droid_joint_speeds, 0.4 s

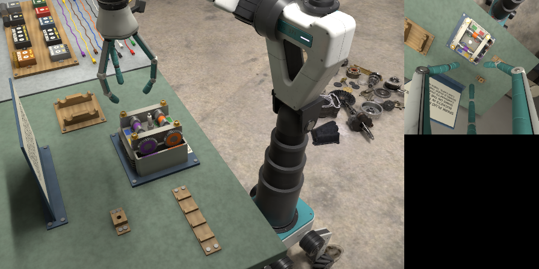R joints 121 37 -95 92 -68 101 150, 495 -109 271, 0 0 -100, 7 100 0, 70, tips 0 -41 200, 36 21 200, -35 21 200. Torso joints 329. Camera 760 571 777, -42 -60 -68, -82 57 0

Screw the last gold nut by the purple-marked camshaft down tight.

done
